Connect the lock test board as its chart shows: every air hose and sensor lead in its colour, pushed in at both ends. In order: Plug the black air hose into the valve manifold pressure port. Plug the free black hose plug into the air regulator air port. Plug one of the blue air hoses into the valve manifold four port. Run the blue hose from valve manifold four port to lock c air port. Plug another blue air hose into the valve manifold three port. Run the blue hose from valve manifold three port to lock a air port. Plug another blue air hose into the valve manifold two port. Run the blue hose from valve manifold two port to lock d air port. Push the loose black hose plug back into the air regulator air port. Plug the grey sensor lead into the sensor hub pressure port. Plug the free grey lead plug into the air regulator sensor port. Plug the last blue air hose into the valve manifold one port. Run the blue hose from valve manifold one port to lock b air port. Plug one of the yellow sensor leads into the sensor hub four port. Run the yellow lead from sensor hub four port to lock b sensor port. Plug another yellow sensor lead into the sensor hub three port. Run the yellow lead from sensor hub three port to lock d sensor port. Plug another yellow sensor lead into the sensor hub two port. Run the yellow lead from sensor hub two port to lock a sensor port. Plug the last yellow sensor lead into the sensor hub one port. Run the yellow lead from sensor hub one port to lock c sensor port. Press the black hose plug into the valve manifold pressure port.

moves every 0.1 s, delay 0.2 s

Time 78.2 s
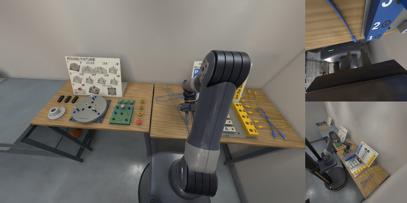C550 R560648327508567426599500511030e550544317

hold
hold
hold
hold
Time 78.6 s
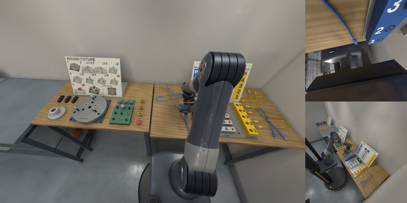C550 R560649327507567426599500510030e550544318

R501503496500499500496
R501507492500498500500
R502513486500497500500
R502517482500497500500
R502518482500498500500
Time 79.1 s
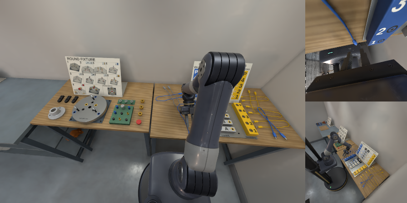C550 R561653324509567426599500513026e550545318

R502516487501498500500
R501514491
R501512495
R501509497
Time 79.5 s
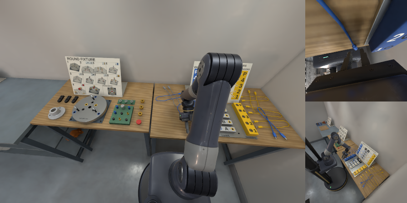C550 R561660318511567427599500515026e550546320

R500506497
R500502498
hold
R500500500500500500474
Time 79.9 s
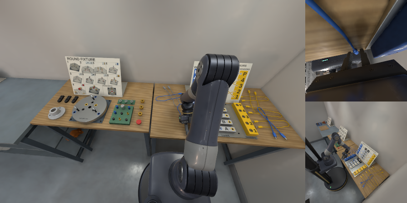C550 R561663317511567427599500515026e551548322

hold
hold
R501499499
hold
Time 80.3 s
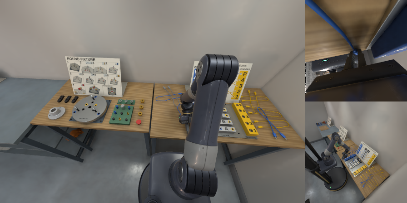C550 R561663317511567427599500515012e551548322

hold
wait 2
R500496500
R500491500
R500483499500500502500
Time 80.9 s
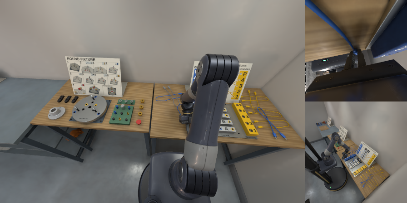C550 R561662317511567427599500515012e551548322

R501476499500500504500
R503471499501501508500
R504467500503502512500
R505466500505502516500
